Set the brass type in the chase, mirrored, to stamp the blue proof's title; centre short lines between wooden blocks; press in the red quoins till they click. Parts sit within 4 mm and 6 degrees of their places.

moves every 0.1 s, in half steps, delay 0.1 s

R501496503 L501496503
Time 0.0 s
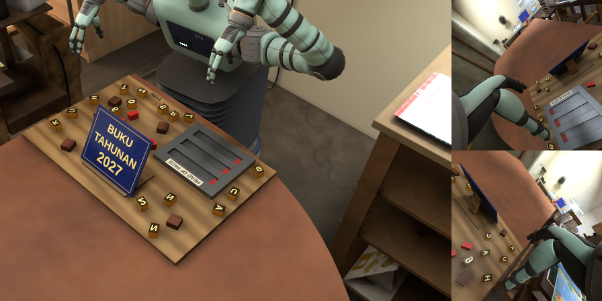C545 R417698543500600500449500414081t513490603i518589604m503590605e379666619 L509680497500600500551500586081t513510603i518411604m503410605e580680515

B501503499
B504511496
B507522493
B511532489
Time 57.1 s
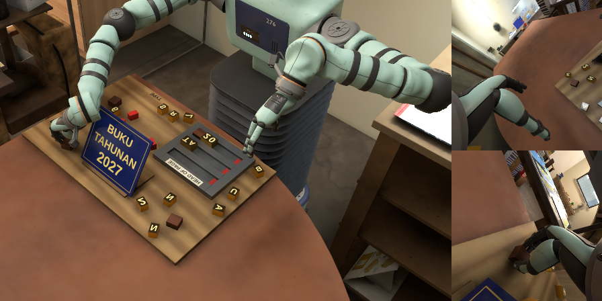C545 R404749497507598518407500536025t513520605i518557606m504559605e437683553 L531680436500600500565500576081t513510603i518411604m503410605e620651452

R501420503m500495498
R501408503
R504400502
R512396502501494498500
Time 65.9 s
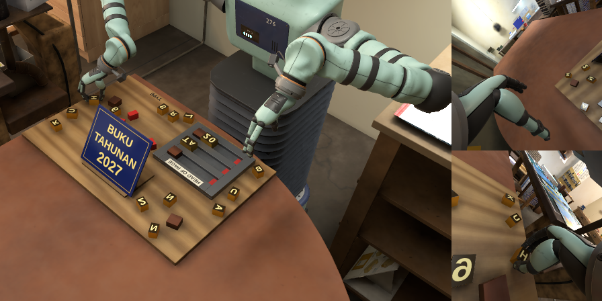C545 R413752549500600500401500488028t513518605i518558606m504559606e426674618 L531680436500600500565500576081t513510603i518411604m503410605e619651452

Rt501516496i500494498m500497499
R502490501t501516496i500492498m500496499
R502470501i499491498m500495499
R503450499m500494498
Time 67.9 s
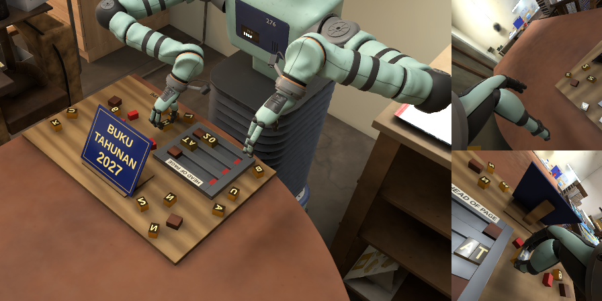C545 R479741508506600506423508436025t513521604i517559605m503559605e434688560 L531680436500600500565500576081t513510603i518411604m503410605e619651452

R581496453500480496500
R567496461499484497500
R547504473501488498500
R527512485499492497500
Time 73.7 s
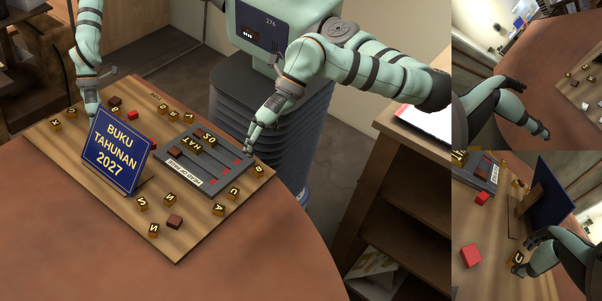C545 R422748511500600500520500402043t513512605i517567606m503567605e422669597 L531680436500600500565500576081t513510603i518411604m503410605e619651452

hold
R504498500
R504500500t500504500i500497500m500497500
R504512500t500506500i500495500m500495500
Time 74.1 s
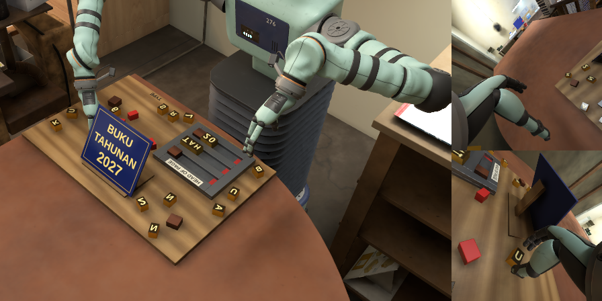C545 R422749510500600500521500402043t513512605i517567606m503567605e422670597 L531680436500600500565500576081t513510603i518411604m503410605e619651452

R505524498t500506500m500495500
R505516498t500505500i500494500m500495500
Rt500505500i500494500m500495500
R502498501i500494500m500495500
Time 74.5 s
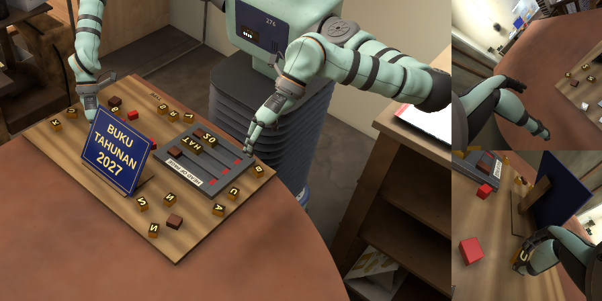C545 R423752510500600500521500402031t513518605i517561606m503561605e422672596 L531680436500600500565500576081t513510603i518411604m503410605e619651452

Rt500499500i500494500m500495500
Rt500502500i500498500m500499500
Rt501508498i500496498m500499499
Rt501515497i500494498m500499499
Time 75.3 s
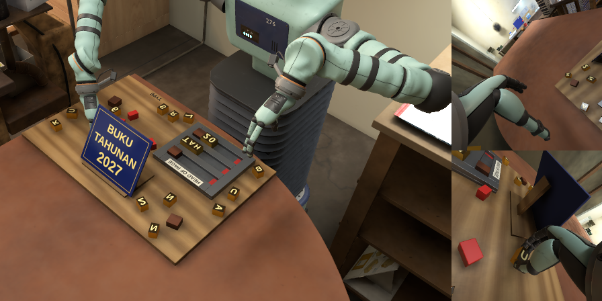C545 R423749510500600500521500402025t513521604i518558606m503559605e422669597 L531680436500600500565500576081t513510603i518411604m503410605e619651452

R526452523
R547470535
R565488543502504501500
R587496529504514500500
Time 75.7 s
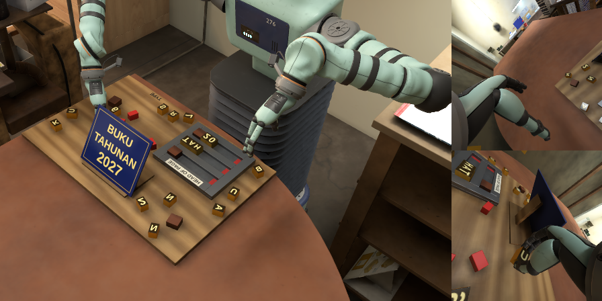C545 R430741516499600500520500402025t513520604i518557605m503558605e423662604 L531680436500600500565500576081t513510603i518411604m503410605e619651452

R604498509505526498500
R611498486503534499500
R609498468503538499500
R606496458504542497500
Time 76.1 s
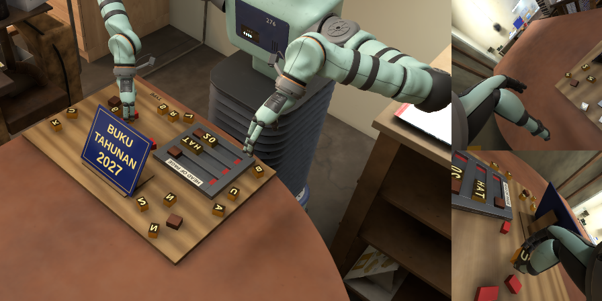C545 R453741516499600503500503400025t513520604i518557605m503558605e422668596 L531680436500600500565500576081t513510603i518411604m503410605e619651452

R603494454504544497500e512546379
R603496454503542499500e527538364
R601496453504542500500e541530358
R601496453504544497500e561522356
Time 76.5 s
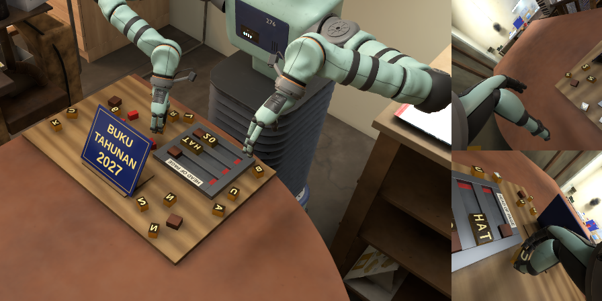C545 R476741506502600506468507405025t513520604i518557605m503558605e428677567 L531680436500600500565500576081t513510603i518411604m503410605e619651452

R599496454504542497500
R586496460503536499500
R572498469501530498500
R550504480501522498500
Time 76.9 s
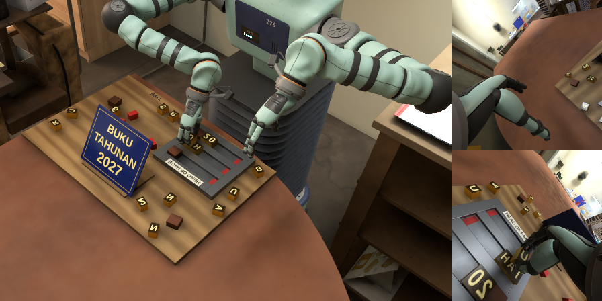C545 R498741495506600508440510421025t513520604i518557605m503558605e444678542 L531680436500600500565500576081t513510603i518411604m503410605e619651452

R529510489501514498500
R514520496
R504526502
R498516504
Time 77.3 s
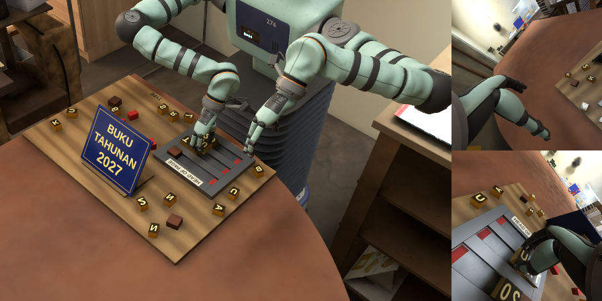C545 R502745493507599509435511425025t513520604i518557605m503558605e449681538 L531680436500600500565500576081t513510603i518411604m503410605e619651452

hold
R501496503
hold
hold
hold
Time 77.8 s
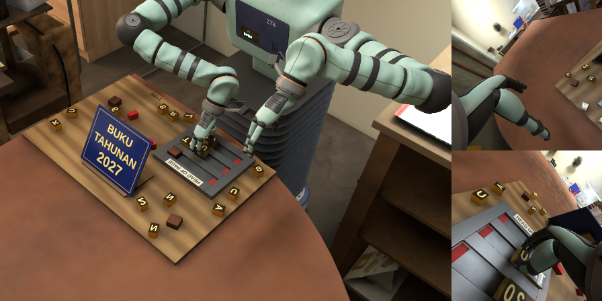C545 R502747493507599508435511425025t513520604i518557605m503558605e449682539 L531680436500600500565500576081t513510603i518411604m503410605e619651452

R498500504t503514497i499491498
R498504504497502501500
R496504503
R496502500
R497502501498500504500
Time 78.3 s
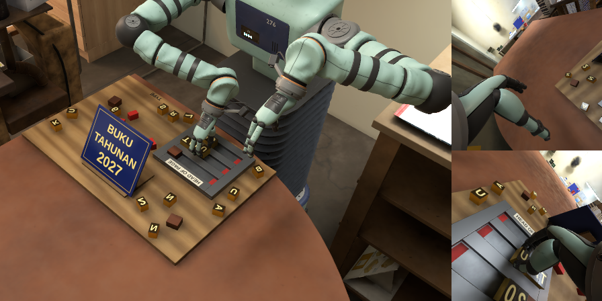C545 R502748493507600507435510425025t514520604i517558605m503558605e449683539 L531680436500600500565500576081t513510603i518411604m503410605e619651452

R500502504493500508500t500514496m501496499
R501504507488500509500
R501506507489500508500
R501504507493500505500
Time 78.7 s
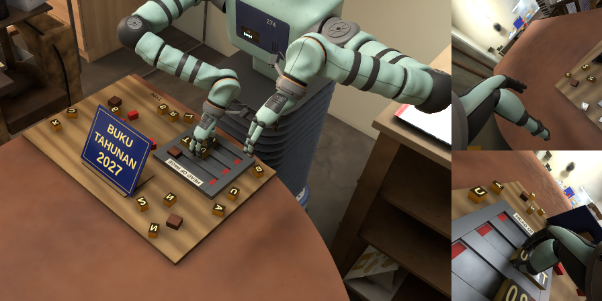C545 R501749494501600501434502425025t513520604i517558605m504558605e450684538 L531680436500600500565500576081t513510603i518411604m503410605e619651452

hold
hold
hold
R501498503t500507499i500495499m500498500 L488514500500498500500t500495501i500505501m500506500
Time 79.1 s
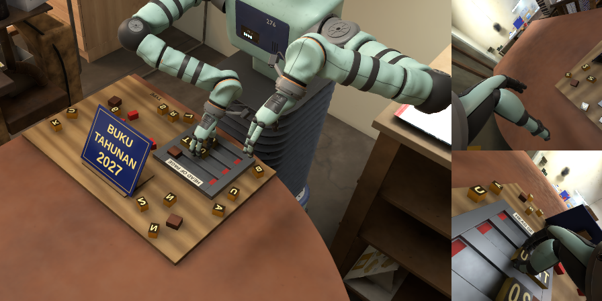C545 R501750494500600499434499425025t513520604i517558605m504558605e451684538 L531680436500600500565500576081t513510603i518411604m503410605e619651452

R499500502t500499500i500499500m500499500 L473536499500494500500t500489501i500511501m500511500
Ri500501500m500501500 L455564496498488499500i500512501m500512500
Rt500499500i500502500m500502500 L438586493498482499500t500487500i500512500m500512500
R500496504t500499500i500503500m500503500 L422596492499480502500t500488500i500511500m500512500
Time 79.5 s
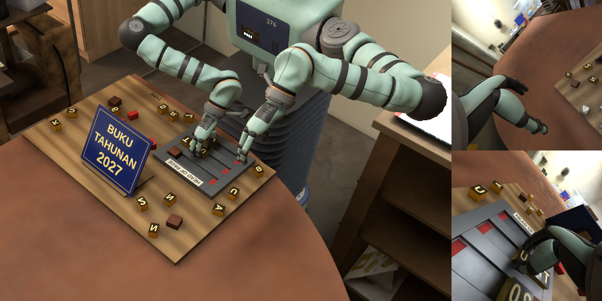C545 R501750494500600499434499425028t513518605i517559606m504559605e450684538 L523691435501600500560499580066t513500605i518422606m503421605e609659446

R500494504t500498500i500503500m500503500 L414598489499478502500t500494500i500503500m500502500
R501488503t500494500i500507500m500506500 L412598490497476501500t501474497i500516499m500509499
R501482503m500506500 L412598490497476501500t500496500i500503500m500503500
R501476503 L412596490499476502500t501485498i500510499m500507499
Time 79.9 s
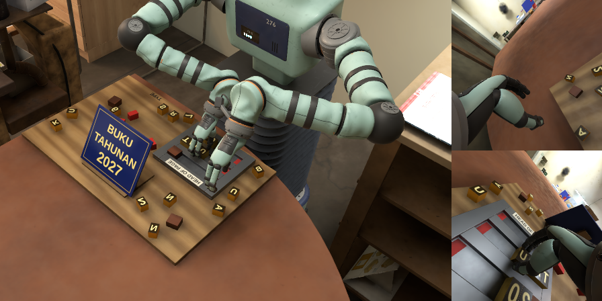C545 R501749494500600499434499425036t513515605i517564606m504564605e450683538 L505713432501600501545499589039t513484604i518434606m503430605e587673443

R498468504 L412594490497478501500t500508501i500497500m500501501
R487454511500498500500 L412588490497478501500m500501500
R472446521500494500500 L414576489496476503500
R451460535500488500500 L425564491496480503500i500498500
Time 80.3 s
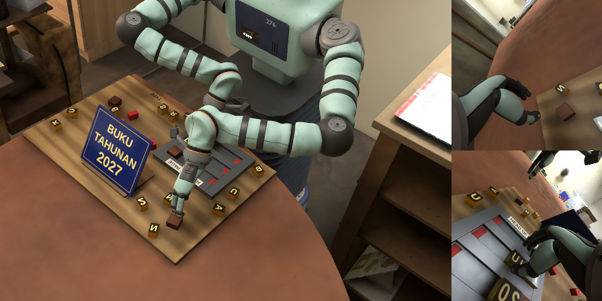C545 R499741495500600499435499424042t513512605i518567606m504567605e446676540 L485734429501600501529499596040t513486605i518435605m504433605e564686449

R430480548500484500500 L438554493499484502500
R415492558500480500500 L456542496499488502500
R406498563502478501500 L473530499496492503500
R404498563502478501500 L488514500
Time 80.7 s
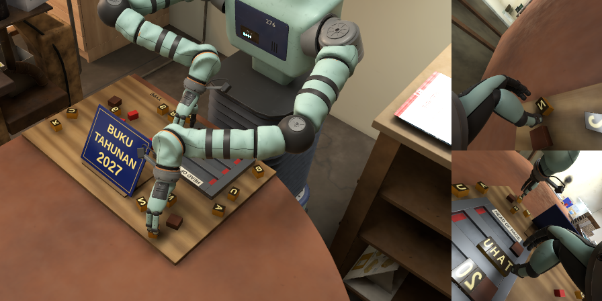C545 R483737506500600499446499416042t513512605i518567606m504567605e429674564 L473746427501600500517499598042t513488605i518433605m504433605e551691456

R405496564500478500500
R405496564500478500500e473458652
R404498563502478501500e492448644 L502498501500500500500
R404498563502476501500e508452635 L503498499
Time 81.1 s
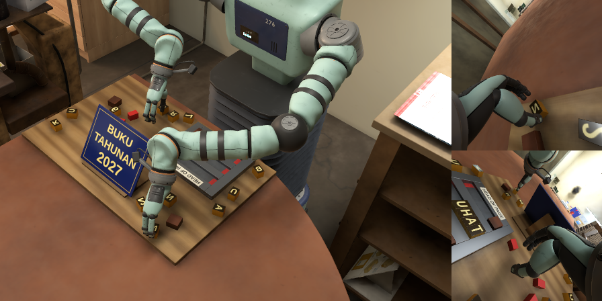C545 R461737520500600499462500408042t513512605i517567606m504567605e422666598 L472748427500600499517501599043t513488605i518433605m504433605e550691457

R406498563502478501500e519454615
R417496555500480500500e523458586
R434494541500484500500
R454496530500490500500
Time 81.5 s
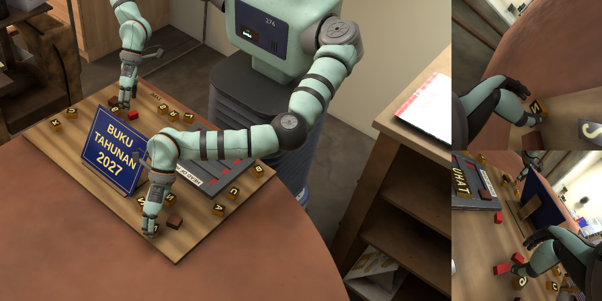C545 R441737533500600500477500403042t513512605i517567606m504567605e427656619 L472748427500600499517501599043t513488605i518433605m504433605e550691457

R473498520500494500500
R489498508499496502500
R499496502
hold
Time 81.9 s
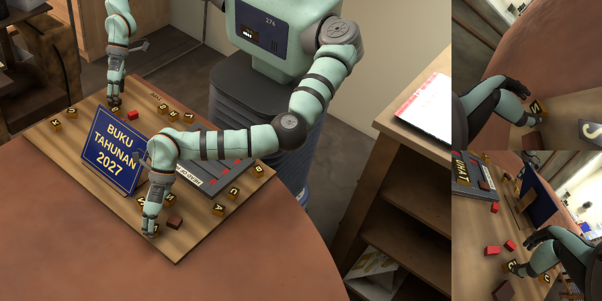C545 R435738536500600499482499402042t513512605i517567606m504567605e428655622 L472748427500600499517500599043t513488605i518433605m504433605e550691457

hold
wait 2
R505498498 L504494502
R508498498
hold
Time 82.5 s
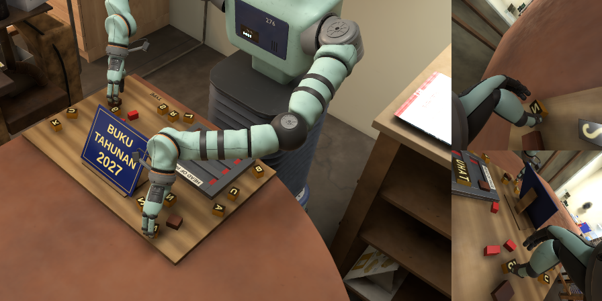C545 R436738536500600499482499402042t513512605i517567606m504567605e428655622 L472747427500600499517501599043t513488605i518433605m504433605e550691457

L504496500
hold
hold
L504516500502500501500
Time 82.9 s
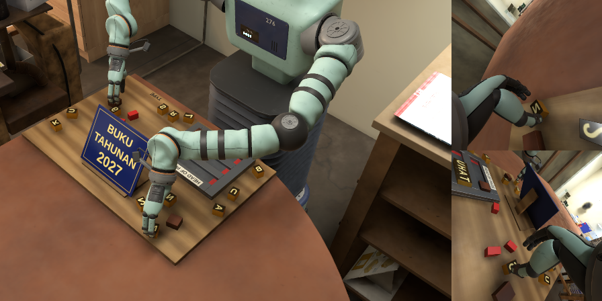C545 R436738536500600499482499402042t513512605i517567606m504567605e428655621 L472747427500600499517501599043t513488605i518433605m504433605e550691457

L506532501
L506522501
hold
hold
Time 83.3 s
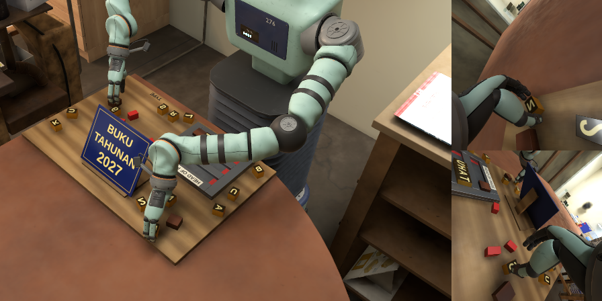C545 R436738536500600499482499402042t513512605i517567606m504567605e428655621 L472752427500600500517500599043t513488605i518433605m504433605e550693457

hold
L501498498t500494500i500505500m500505500
L500498500
Li500505500
L502498501t500494499i500505500m500505500
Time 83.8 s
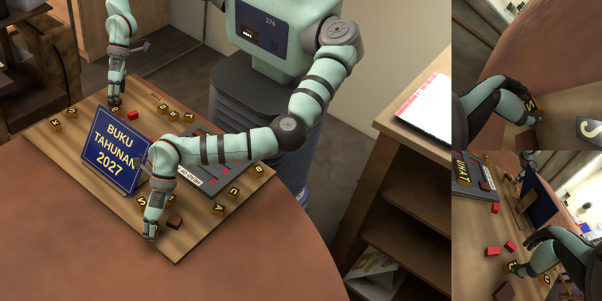C545 R436738536500600499482499402042t513512605i517567606m504567605e428655621 L472752427500600500517500599033t513483605i518438605m504438605e550693458

Li500505500m500505500
Lt499500500i500505500
Li500503500
Lt500495499i500503499m500500499
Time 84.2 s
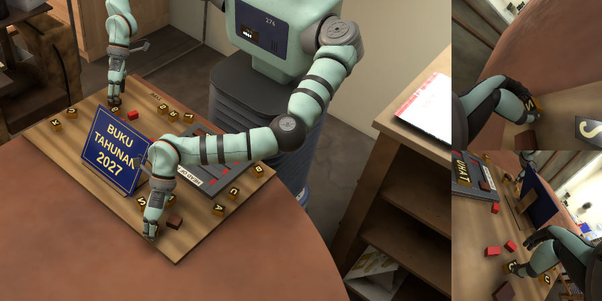C545 R436738536500600499482499402042t513512605i517567606m504567605e428655621 L472753427500600500517500599028t513482605i518442606m504441605e550693458

Lt501488497i500505498m500501499
L504490502t502484496i500507498m500502499
L504468502m500504499
L504448502i499508498
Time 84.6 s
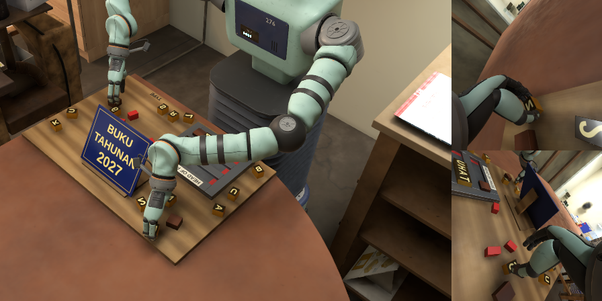C545 R436738536500600499482499402042t513512605i517567606m504567605e428655622 L472751427500600500517500599026t513480604i518442605m504441605e550692457

L511444513500504500500t501488497i499509498m500505499
L519452528502508501500e522480480
L529472548503512499500e530488478
L538488569504516497500
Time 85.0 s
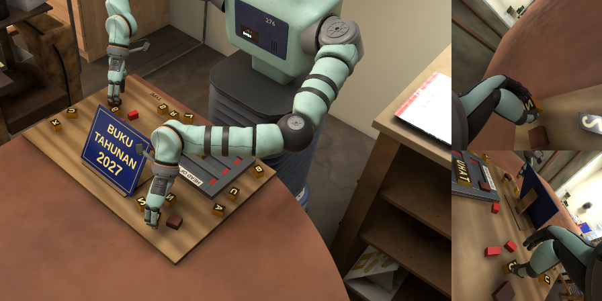C545 R436737536500600499482499402042t513512605i517567606m504567605e428655622 L474741431499600500521500598026t513480604i517442605m503441605e556689453

L545496584505520498500
L552496592505522498500
L554498596505522498500
L553498598506524497500
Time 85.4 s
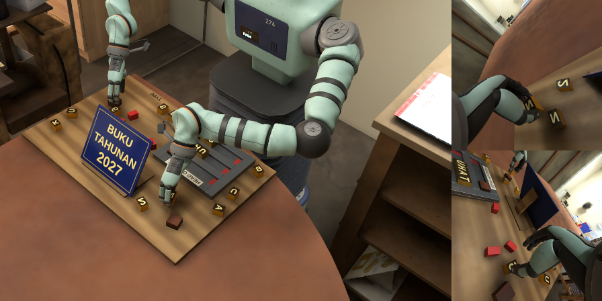C545 R436738536500600499482499402042t513512605i517567606m504567605e428655622 L484740450501600503536497593026t513480604i517442605m503441605e566690449

L552498597505524496500
L553500595505524496500
L553498595506524497500e510500499
L553498595506522497500
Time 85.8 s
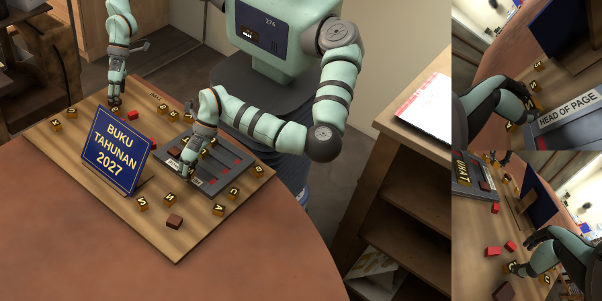C545 R436738536500600499482499402042t513512605i517567606m504567605e428655622 L495741471503600505552494585026t513480604i517442605m503441605e570691448

L547498585505520496500
L538500569505516496500
L528506549504512497500
L518514533501508498500
